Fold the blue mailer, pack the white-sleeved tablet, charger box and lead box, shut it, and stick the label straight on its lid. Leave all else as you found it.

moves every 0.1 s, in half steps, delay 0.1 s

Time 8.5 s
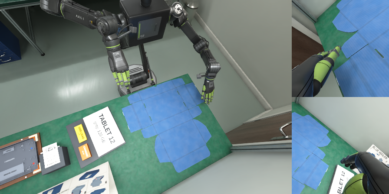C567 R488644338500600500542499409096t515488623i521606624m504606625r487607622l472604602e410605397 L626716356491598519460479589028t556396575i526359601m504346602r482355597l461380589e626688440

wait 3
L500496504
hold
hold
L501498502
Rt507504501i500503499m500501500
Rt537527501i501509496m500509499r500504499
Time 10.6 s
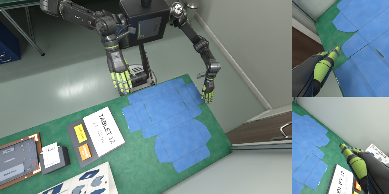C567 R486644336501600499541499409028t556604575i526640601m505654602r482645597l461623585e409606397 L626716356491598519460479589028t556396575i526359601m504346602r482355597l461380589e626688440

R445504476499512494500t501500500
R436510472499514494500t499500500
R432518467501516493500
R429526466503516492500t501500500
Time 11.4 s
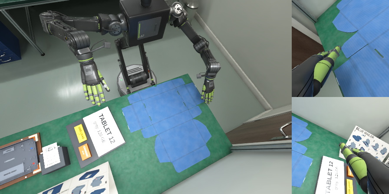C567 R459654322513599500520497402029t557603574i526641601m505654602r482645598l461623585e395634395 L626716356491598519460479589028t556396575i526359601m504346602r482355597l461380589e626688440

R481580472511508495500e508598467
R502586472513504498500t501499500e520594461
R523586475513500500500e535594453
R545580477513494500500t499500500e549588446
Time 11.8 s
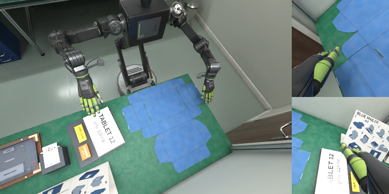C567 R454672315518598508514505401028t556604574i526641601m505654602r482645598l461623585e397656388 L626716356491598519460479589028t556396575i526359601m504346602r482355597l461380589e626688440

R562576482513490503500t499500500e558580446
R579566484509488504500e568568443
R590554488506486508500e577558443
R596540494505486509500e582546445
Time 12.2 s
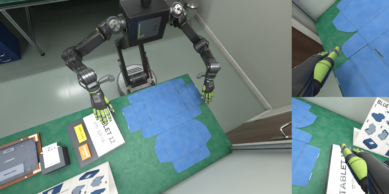C567 R467690310516597519520515403028t555604574i526641601m505654602r482645598l461623585e409674376 L626716356491598519460479589028t556396575i526359601m504346602r482355597l461380589e626689440

R600528498503484510500e583536451
R598518502501484511500
R592508505499484512500
R584500507497484513500
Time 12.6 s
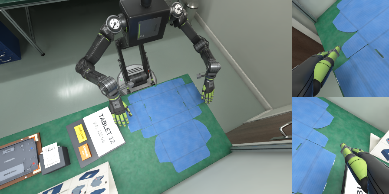C567 R489697309506597523530520407028t555604574i526641601m505654602r482645598l461623585e428682365 L626716356491598519460479589028t556396575i526359601m504346602r482355597l461380589e626688440

R574496509495486512500
R564494510496488509500
R549492509496490506500e550502484
R538492508496492505500
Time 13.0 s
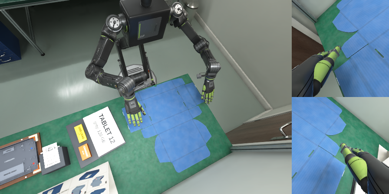C567 R505697310495598521538522410028t555604574i526641601m505654602r482645598l461623585e442682359 L626716356491598519460479589028t556396575i526359601m504346602r482355597l461380589e626688440

R525494505496496505500
R511496504
hold
hold
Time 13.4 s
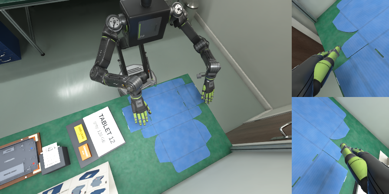C567 R511696311491598519540521411028t555604574i526641601m505654602r482645598l461623585e448682357 L626716356491598519460479589028t556396575i526359601m504346602r482355597l461380589e626688440

R499498503
hold
R500496504
R498494505
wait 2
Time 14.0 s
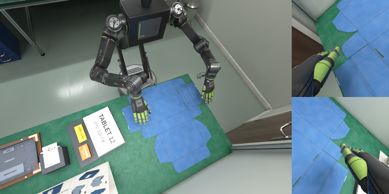C567 R511696311491598519540521411029t555604574i526641600m505654602r482645598l461623585e447682357 L626716356491598519460479589028t556396575i526359601m504346602r482355597l461380589e626688440

hold
R484518477
R467540454
R463550449
R468550458500498500500
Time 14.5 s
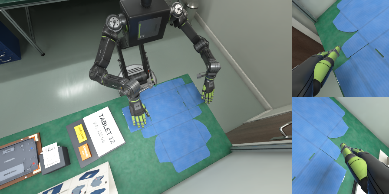C567 R507700306491598519541521411029t555604574i526641600m505654602r482645598l461623585e446683358 L626716356491598519460479589028t556396575i526359601m504346602r482355597l461380589e626688440

R479562472
R490568489499500498500
R497544499
R498512501
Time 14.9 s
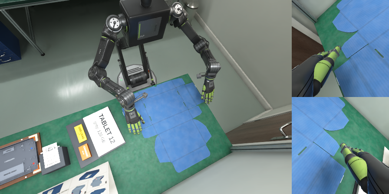C567 R503714299491598520541521412029t555604574i526641600m505654602r482645598l461623585e443687360 L626716356491598519460479589028t556396575i526359601m504346602r482355597l461380589e626688440

hold
hold
R498534501 L497534499
R498566501 L496568497
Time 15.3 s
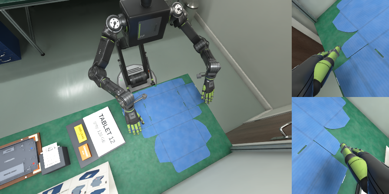C567 R503716299492598519541521411029t555604574i526641600m505654602r482645598l461623585e443687361 L626716356491598519460479589028t556396575i526359601m504346602r482355597l461380589e626688440

R500568500 L497568499500498500500
R500550500 L500550500497498499500
R499536503 L498536501
R500524504 L498524501
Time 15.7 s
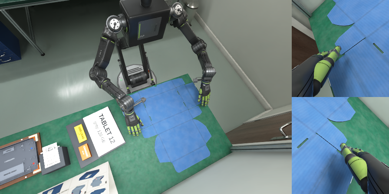C567 R502730299492598519541521411029t555604574i526641600m505654602r482645598l461623585e443692364 L626730355491598519459479589028t556396575i526359601m504346602r482355597l461380589e624694443

R499512503 L498512501
hold
hold
Rm500499502
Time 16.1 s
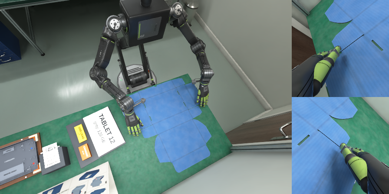C567 R502733299492598518541520411029t555604574i526641600m504654601r482645598l461623585e443694365 L626733355491598518459480589028t556396575i526359601m504346602r482355597l461380589e623695443

L501498502
Rm500498502 L501500502
R498502505m500497503 L498502505
R489502523 L490502521
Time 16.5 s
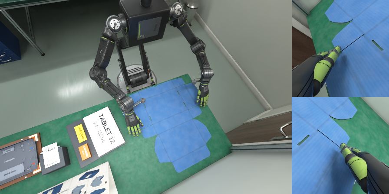C567 R502733299492598518541519411029t555604574i526641600m504654602r482645598l461623585e443694365 L626734355491598518459480589028t556396575i526359601m504346602r482355597l461380589e623695443

R479500542504500503500m500498502 L485502537
R475498553505500502500 L480500544503502501500
R477498552506502504500 L482500543505502502500m501501501
R478500549508502503500 L481500541i501497496m501502502
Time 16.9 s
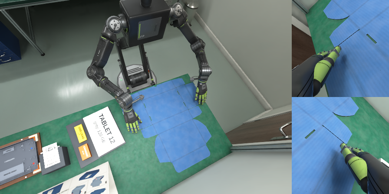C567 R499733305492598518541520411030t555604574i526642599m504655600r482645598l461623585e436695368 L623734362491598519459480589029t556396575i526359600m504345601r482355597l461380589e625697449

R477500548508502503500i501502497m500496504 L481500541506500504500
R476500550508502503500i501502496m500495505 L482498543506502504500i501497496m500504505
R475498553508502503500i501502496m500495506 L481500546506502504500i500497496m500504505
R475498553509502504500i500502496m500496505 L481500546506502504500i500497495m500505506
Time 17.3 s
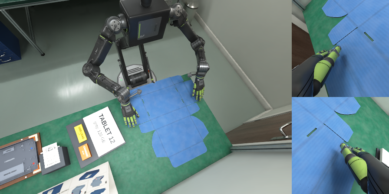C567 R495733315491597521540523411030t555604574i527642599m504656599r482645598l461623585e429695372 L619734370491597521460477589030t556396575i527359600m505344598r482355597l461380589e626698455

R476500550i500502495m500495506 L480500544508502503500i500498497m500506507
R476500550508502503500 L480500544508502503500i500497495
R477498552509502504500i500501495m500494507 L480500544509500504500i500497496m500507508
R477498552i500501500 L481500546509500504500m500507508
